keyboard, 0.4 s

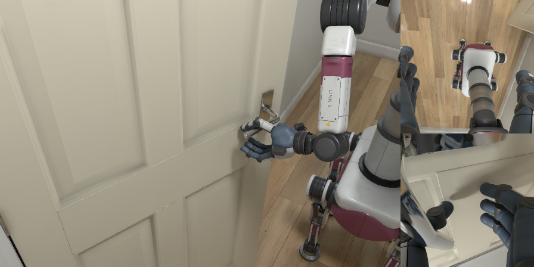R 135 778 862, -80 33 50, 25 94 -22, 35, tips 0 -28 145, 23 25 147, 0 25 147, -23 25 147. L 612 568 710, 0 100 0, -86 0 52, 126, tips 0 76 145, 23 -74 147, 0 -74 147, -23 -74 147. Camera 1753, 0 66 75, 100 0 0

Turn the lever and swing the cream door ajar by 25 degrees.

R> d3 r10 s5 z66 thumb 0 -25 -1 index 0 20 0 middle 0 20 0 ring 0 20 0
